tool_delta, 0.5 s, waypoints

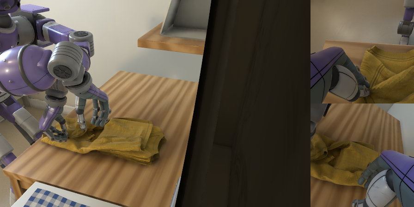R -178 419 620, -10 98 -17, 49 20 85, 30, tips 15 24 124, 21 69 126, 4 69 125, -12 70 122. L -310 551 738, 39 90 19, 81 -43 39, 0, tips 15 -40 125, 21 -51 126, 4 -46 125, -12 -47 122. Base. Camera 592, 2 49 87, 100 -3 0

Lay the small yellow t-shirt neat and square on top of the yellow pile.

R500500501m500500500r500500500 L501498505504500501501t501490494i499503497m500492499r500492500
